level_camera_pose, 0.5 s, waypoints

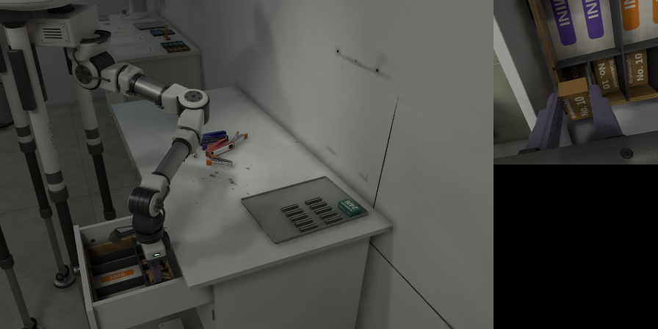R -241 846 890, 1 100 0, -39 1 92, 29. Base. Camera 942, 0 50 86, 100 0 0
R440712473501600500461501592029 B500500500

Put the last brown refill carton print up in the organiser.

R440715473501600499461501592026
